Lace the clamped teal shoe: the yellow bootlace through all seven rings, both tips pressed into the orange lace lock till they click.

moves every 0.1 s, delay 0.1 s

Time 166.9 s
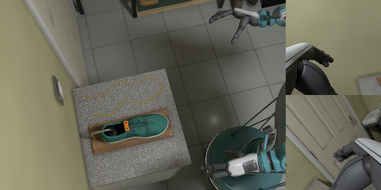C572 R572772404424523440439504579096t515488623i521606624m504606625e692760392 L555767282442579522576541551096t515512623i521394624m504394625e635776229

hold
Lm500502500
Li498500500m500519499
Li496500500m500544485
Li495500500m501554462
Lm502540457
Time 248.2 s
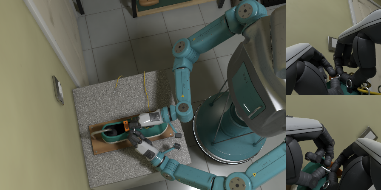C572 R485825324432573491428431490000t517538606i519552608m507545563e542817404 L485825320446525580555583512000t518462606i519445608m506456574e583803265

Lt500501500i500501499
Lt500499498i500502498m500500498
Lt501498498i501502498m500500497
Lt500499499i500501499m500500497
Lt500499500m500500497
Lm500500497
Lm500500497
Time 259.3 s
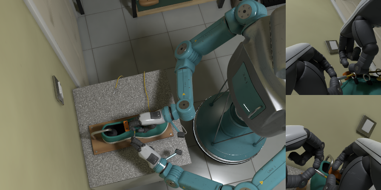C572 R488822318436571471424436511004t517533606i518560608m506544574e546820401 L486823312436539566545589491000t518461606i519447608m507456563e588799257

R497507492499503507500
R496506495
R496504498
R497502499
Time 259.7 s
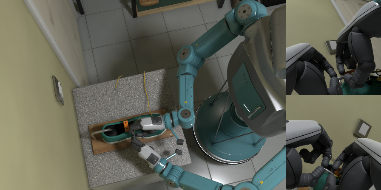C572 R486824316431567472429431514004t517533606i518560608m506544574e548821398 L486823312436539566545589491000t518461606i519447608m507456563e588799257

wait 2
Rt500502500i500499500
Rt500505500i500495500
hold
Ri500495500
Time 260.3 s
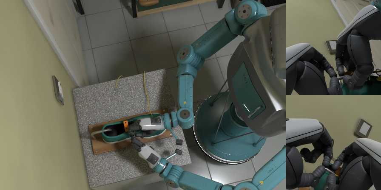C572 R486825316431567472428432514000t517536607i518558608m506544574e548820398 L486823312436539566545589492000t518461606i519447608m507456563e588799257

Rt500497500i500495500
Ri500499500
Rt501501498i501498498
Rt501506497i501496497m500500497
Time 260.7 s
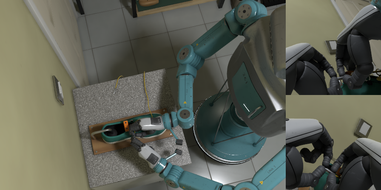C572 R486825316431567472428432514000t517535607i519554608m506544574e548820398 L486823312436539566545589491000t517461606i519447608m507456563e588799257

Rt501508496i501493496
Rm500500497
Rt500507497i501493496m500500497
Rm500500497
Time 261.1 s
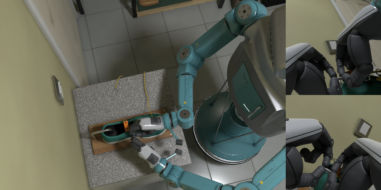C572 R486825316431567472428432514000t518538605i519553607m507544571e548820398 L486823312436539566545589491000t517461606i519447608m507456563e588799257

Rt501507497m500500497
Rt501508496i502492495m500500497 Lt501496498i501504498m500499499
Rt502513493i503487492m500500497 Lt500498499i500502499m500499500
Rt502516491i503485490m500500497 Lt500501500i500499500m500501500
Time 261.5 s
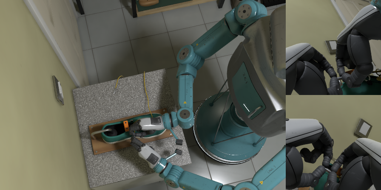C572 R486825316431567472428432514000t518539605i520553607m507544567e548820398 L486823312436539566545589492000t518462606i519448608m507455563e588799256

Ri502484489m500500497 Lt500501500m500501501
Rt502516490i503484489m500501498 Lt500502500i500498500
Rm500501498 Lt500502500i500498500
Lt500502500
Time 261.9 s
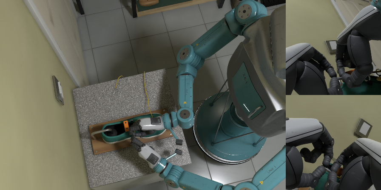C572 R486825316431567472428432514000t518539606i519552607m507545563e548820398 L486823312436539566545589492000t517463606i519446608m507456564e588799257

Lt500501500i499497500m500500503
Li499497500m500500506
L500499496i499497500m500500506
L501498491i500498500m500500502
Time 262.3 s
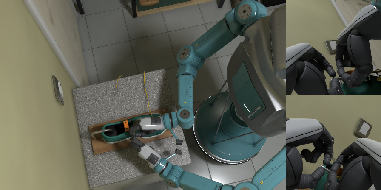C572 R486825316431567472428432514000t518539606i519552607m507545562e548821398 L486823312436539566545589492000t517464606i518443608m507457568e588799256

R500496499499499499500 L503494484501499497500m500500502
R500491497498497498500 L505489479502497494500m500500502
R501484495497494497500e493494505 L506484478503495489500m499499503
R502479494496492497500e491493506 L506483481505494485500m500500502
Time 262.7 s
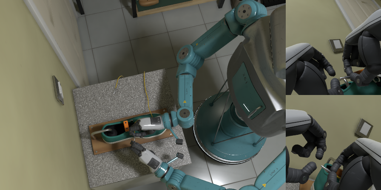C572 R486822315433568469427433513000t518539606i519552607m507545562e546819399 L487820305436542565551586494001t517464606i518441608m507457571e592795250

R502476494495491496500e491493506 L505483485506493484500m500500502
R503475492495491496500e492493504 L505485488505493483500m500500502
R503477493495492496500e493493502 L504487491504494485500
R503481493496494497500e494494501 L504490493504495488500
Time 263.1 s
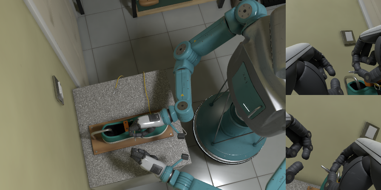C572 R487813312442569457422438508000t518539606i519552608m507545562e543817401 L489813298441552562570571506001t517464606i518441608m506456573e599792244

R502483494497495497500t502518489 L503492496503496490500
R502483494497494497500 L503490495503496489500
R502480494496493496500 L504489493504495487500
R501482495496493497500 L503490492504494488500
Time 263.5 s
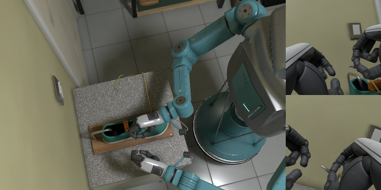C572 R488807309449569449418442504000t518539606i519552608m507545562e541814401 L491809296447558561580558514001t517464606i518441608m506456574e604803246

R501488497499495500500 L501495495502496494500
R500496500503496504500 L498502501500498501500
R499501502506495508500 L496508505499499506500
R498503504509494511500 L495511508499498508500
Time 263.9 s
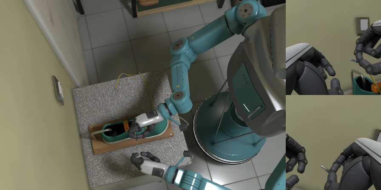C572 R488802308452568445419441497000t517539606i519552608m507545562e539813404 L491808295447560560582553520001t517464606i518441608m506456574e604806249

R497503506510493513500 L495513509499498508500
R497503506511493514500e492493519 L494513509499498509500
R497504506511492514500 L494512508499498509500
R497504505511492513500 L494511508499498508500
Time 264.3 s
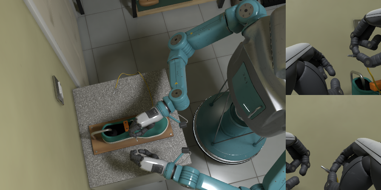C572 R487803311444566450433428480000t517539606i519552608m507545562e536811411 L488813299438554558575563521001t517464606i518441608m506456574e604814255

R498504505510492513500 L495512507499498508500
R498503505510492514500 L495511507499499508500
R497503505511492514500 L495510507499499507500
R497503505511492513500 L495509507499498506500
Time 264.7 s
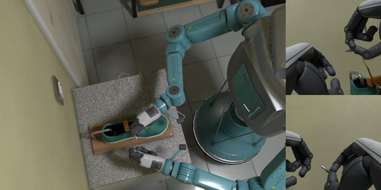C572 R486805313437561453452421461000t517539606i519552608m507545562e534808418 L486818302431547555567572521001t517464606i518441608m506456574e603819260

R497503505510492513500 L496510506500498506500
R498503505510492514500e494489514 L497508506500499506500
R498503504511492514500 L497507505499499505500
R497503504511492513500 L498506504499499504500
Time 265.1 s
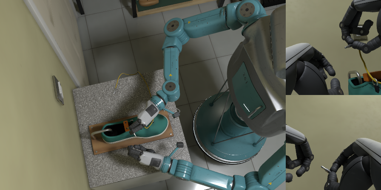C572 R484806315430555454474421445000t517539606i519552608m507545562e532804424 L484821304427541554560577522001t517464606i518441608m506456574e602822265

R497503504511492513500 L498504502
R497502503510492514500 L499502501500500501500
R498503503510492514500
R498502503511492514500
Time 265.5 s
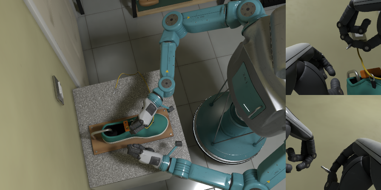C572 R483807316425548454496428431000t517539606i519552608m507545562e530800428 L484823305425539553557579522001t517464606i518441608m506456574e602823266

R498502503511492513500
R497502503511493513500
R498502502510493513500
R498501502510492514500
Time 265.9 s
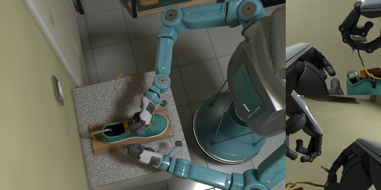C572 R482807317421540453517441421000t517539606i519552608m507545562e529796431 L484823305425539553557579522001t517464606i518441608m506456574e602823266

R498501503511492514500
R497501503511492514500
R497502502511492513500
R497502502511492513500
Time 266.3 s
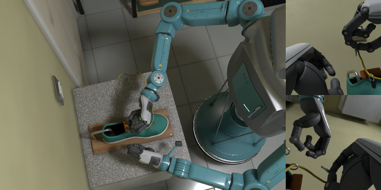C572 R481807318420531449537459417000t517539606i519552608m507545562e528792433 L484822305425539553557579522001t517464606i518441608m506456574e602823266

R497502503511492513500
R498502503510492514500
R497502503510492514500
R498503502510493513500
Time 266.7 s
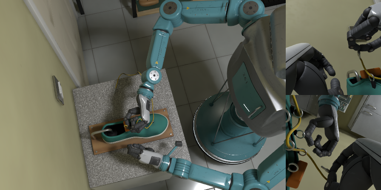C572 R480808319421523444553482417000t517539606i519552608m507545562e527788434 L484823305425539553557579522001t517464606i518441608m506456574e602823266

R498503502509494511500
R498504501507496508500
R499507501504498504500
R500508500
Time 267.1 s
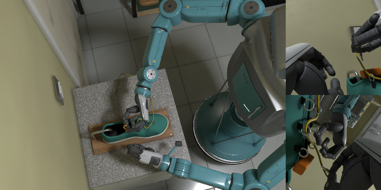C572 R479809320422519440561499420000t517539606i519552608m507545562e526786433 L484822305425539553557579522001t517464606i518441608m506456574e602823266

R500508500
R500506500
R500503500
hold
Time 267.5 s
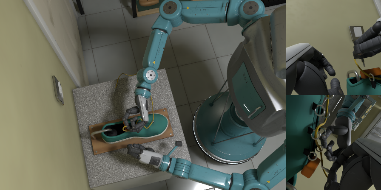C572 R479812320422519440561500421000t517539606i519552608m507545562e527788433 L484823305425539553557579522001t517464606i518441608m506456574e602823266

hold
R500500500500499501500
R499501499499499501500
R499503499498500501500
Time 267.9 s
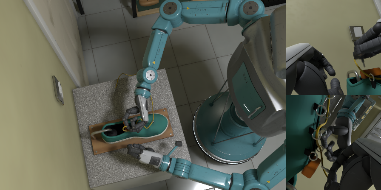C572 R479813320422518440561500421000t517539606i519552608m507545562e527790433 L484822305425539553557579522001t517464606i518441608m506456574e602823266

R499504500
R500505500
R500506500
R500506500
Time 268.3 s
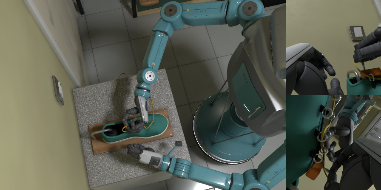C572 R479814320422516440561499421000t517539606i519552608m507545562e528794433 L484822305425539553557579522001t517464606i518441608m506456574e602823266

R500507500
R500507500
R500508500
R500508500
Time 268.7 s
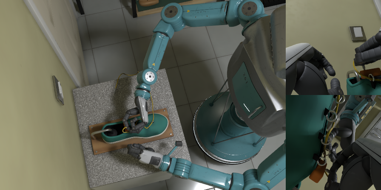C572 R479816320422516440561499421000t517539606i519552608m507545562e529796432 L484822305425539553557579522001t517464606i518441608m506456574e602823266

R500508500
hold
hold
hold
R500502500t504516490i503484489
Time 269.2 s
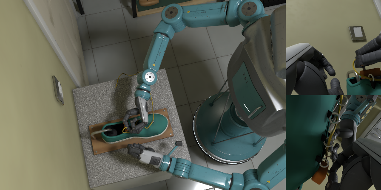C572 R479817320422516440561499421000t516539606i519552608m507545562e529797432 L484822305425539553557579522001t517464606i518441608m506456574e602823266

R500498500t504514492i503486491
R504492502t503509494i502492493m500499503
R509486507t502500498i500502497m500498507
R511481521t500493501i499509499m500498508
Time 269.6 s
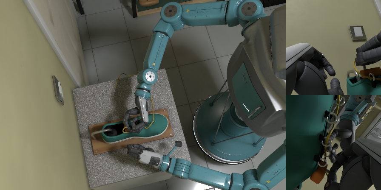C572 R479815320422517440561500421000t518538607i519554608m507544566e528792434 L483823305425540553557579522001t517464606i518441608m506456574e602823266

R511482535t499493500i499509499m500500508
R504488536
R501493526
R501497513m499500501
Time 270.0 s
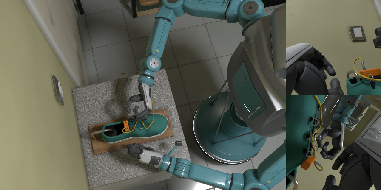C572 R483809334422517440561499421007t517532607i518563607m507543573e531788447 L483823305425539553557579522001t517464606i518441608m506456574e602823266

hold
Rm500500501
hold
hold
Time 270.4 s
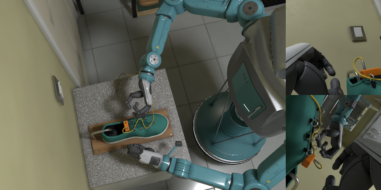C572 R483809335422517440561499421007t517531607i518563607m506543574e531788448 L484822305425539553557579522001t517464606i518441608m506456574e602823266

hold
R499499500
R496496500498503498500
R491491499493507494500
R485486499488511490500
R478482502484515486500
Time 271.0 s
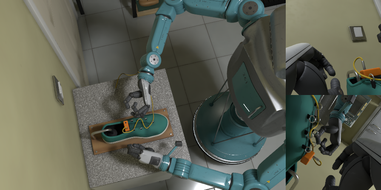C572 R480806335419517444556491417007t517531607i518563607m506543574e531789447 L484822305425539553557579522001t517464606i518441608m506456574e602823266

R473479506480520482500
R469480510476524478500e499505493
R465484516474527474500
R464492523472529471500
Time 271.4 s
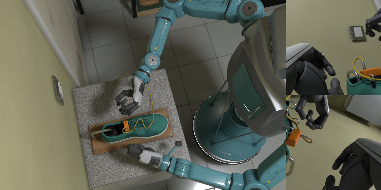C572 R468798339411527463521453414007t517531607i518563607m506543574e531791444 L484822305425539553557579522001t517464606i518441608m506456574e602823266

R467503528472531469500
R472513533473533467500
R480522534475533466500e500509490
R489534536478533465500e500508491
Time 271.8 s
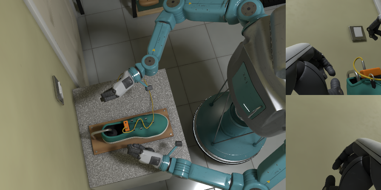C572 R455801352420558486458428444007t517531607i518563607m506543574e531795440 L484823305425539553557579522001t517464606i518441608m506456574e602823266

R499546539481533463500e502510494
R509553539485531463500e504511496
R517552535489528465500e504510497
R522544529493524470500e503508497
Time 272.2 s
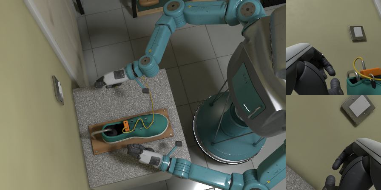C572 R457822368456590495411455492007t517531607i518563607m506543574e532799438 L484822305425539553557579522001t517464606i518441608m506456574e602823266

R524534522496519475500
R521525515497514480500
R515515509499509487500
R508508504500505493500
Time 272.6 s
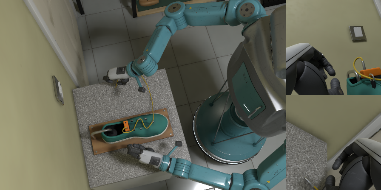C572 R467836376487599496402488518007t517531607i518563607m506543574e533802438 L484822305425539553557579522001t517464606i518441608m506456574e602823266

hold
hold
hold
hold
R495506498500503500500
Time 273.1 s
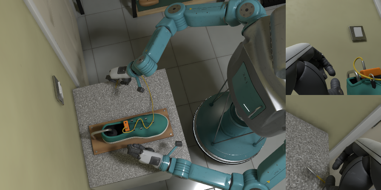C572 R469837377491600497403492521007t517531607i518563607m506543574e533802437 L484822305425539553557579522001t517464606i518441608m506456574e602823266

R491513496500505500500
R488520495500507500500
R488523495500507501500
R493522496500505501500
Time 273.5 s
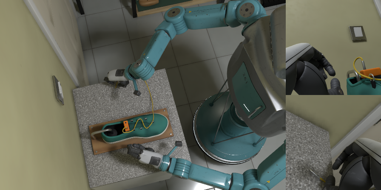C572 R465843375491600497404492528007t517531607i518563607m506543574e533804431 L484823305425540553557579522001t517464606i518441608m506456574e602823266

R497518498
R500513500
R500509500
R500504500
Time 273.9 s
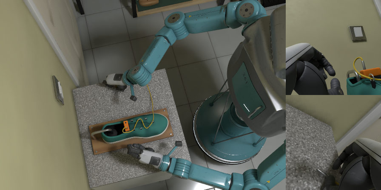C572 R464850375490599498405491531007t517531607i518563607m506543574e534807429 L484822305425539553557579522001t517464606i518441608m506456574e602823266

hold
hold
hold
R500501500
R501502500
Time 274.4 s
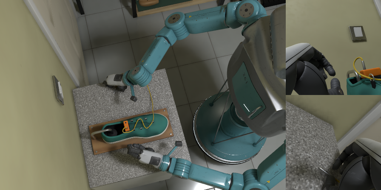C572 R464851375490599498405491531007t517531607i518563607m506543574e534807429 L484822305425539553557579522001t517464606i518441608m506456574e602823266

R501503500
R500503500
R500503500
R500504500
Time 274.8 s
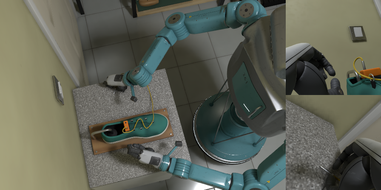C572 R464852375490599498405491531007t517532606i518563607m506543574e534807429 L484822305425539553557579522001t517464606i518441608m506456574e602823266

R500504500
R500500500
Rt501500501
hold
hold
